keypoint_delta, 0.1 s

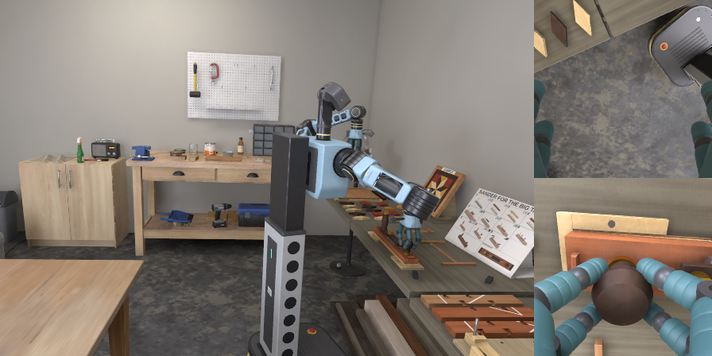R 615 579 1464, 0 100 0, -14 0 99, 20, tips 19 -18 130, 19 18 130, -19 19 130, -19 -20 131. L 474 274 1942, 0 100 0, -34 0 -94, 112, tips 18 66 131, 19 -66 131, -19 -66 131, -19 66 131. Base. Camera 660, 1 21 98, 100 -4 0

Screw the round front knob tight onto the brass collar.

R500499500523499505477499494t500497500i500504500m500504500r500497500 L500500500501500505498500496i500500500m500500500r500500500 B500500500
